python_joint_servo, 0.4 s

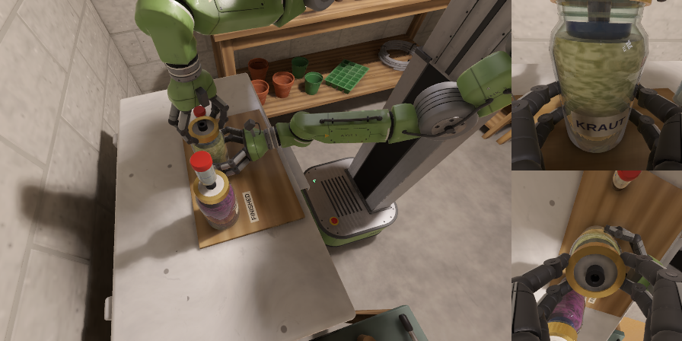R joints -21 51 19 32 134 127 -48, 649 22 176, 0 -1 -100, -91 -42 0, 57, tips 19 -38 146, 18 36 146, -18 35 146, -18 -37 146. L joints -25 -8 24 62 86 21 -2, 642 23 63, 97 -11 -21, -11 -99 0, 80, tips 18 48 147, 18 -48 147, -18 -48 146, -18 48 147. Torso joints 799. Base. Camera 618 427 586, -12 -52 -85, -96 27 -3
right.servo_j([-0.374, 0.890, 0.324, 0.558, 2.347, 2.210, -0.842])
right.gripper.move(0.057)
right.move_thumb(0.019, -0.038, 0.146)
right.move_index(0.018, 0.036, 0.146)
right.move_middle(-0.018, 0.035, 0.146)
right.move_ring(-0.018, -0.037, 0.146)
left.servo_j([-0.439, -0.137, 0.410, 1.086, 1.494, 0.372, -0.040])
left.gripper.move(0.080)
left.move_thumb(0.018, 0.048, 0.147)
left.move_index(0.018, -0.048, 0.147)
left.move_middle(-0.018, -0.048, 0.146)
left.move_ring(-0.018, 0.048, 0.147)
torso.move(0.799)
base.move(0.000, 0.000, 0.000)

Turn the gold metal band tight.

right.servo_j([-0.375, 0.876, 0.341, 0.564, 2.338, 2.225, -0.850])
right.gripper.move(0.043)
right.move_thumb(0.018, -0.013, 0.140)
right.move_index(0.018, -0.001, 0.134)
right.move_middle(-0.018, -0.001, 0.134)
right.move_ring(-0.018, 0.000, 0.134)
left.servo_j([-0.441, -0.138, 0.408, 1.089, 1.490, 0.376, -0.037])
left.gripper.move(0.065)
left.move_thumb(0.018, 0.022, 0.143)
left.move_index(0.018, -0.008, 0.139)
left.move_middle(-0.018, -0.009, 0.139)
left.move_ring(-0.018, 0.008, 0.139)
